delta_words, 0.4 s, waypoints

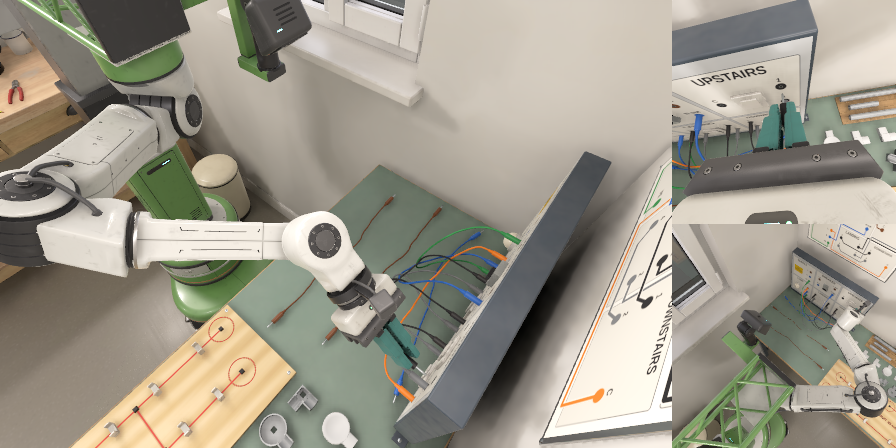R 93 530 136, 58 64 -50, -66 0 -76, 10. Base. Camera 1691, -2 81 58, 100 2 0

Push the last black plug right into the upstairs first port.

R right 9 up 1 near 8 tipaway 0 close 10 B500500500
